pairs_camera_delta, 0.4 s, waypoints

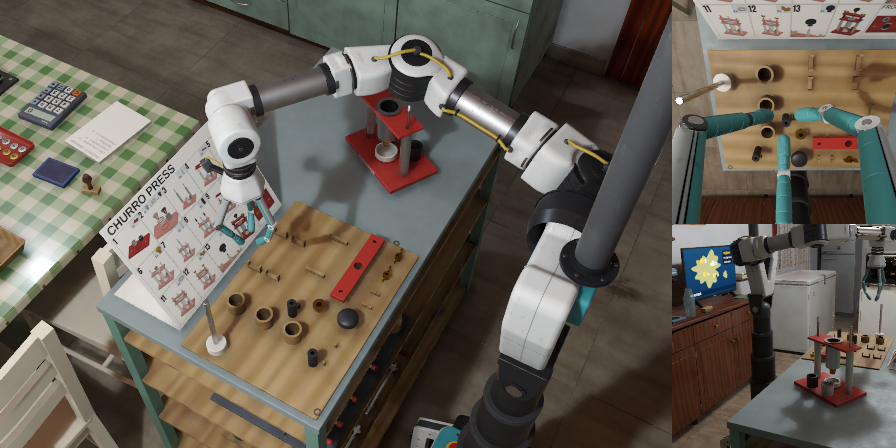R -174 25 1526, 0 62 79, 87 -39 30, 28, tips 0 -20 200, 18 10 200, -17 10 199. Base. Camera 1461, 0 -62 -78

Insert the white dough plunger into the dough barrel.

position x=-81 y=+106 z=-58 grip=+1 thumb thumb_x=+0 thumb_y=+0 thumb_z=+0 index index_x=+0 index_y=+0 index_z=+0 middle middle_x=+0 middle_y=+0 middle_z=+0 | base forward=+0 left=+0 turn_left=+0.0
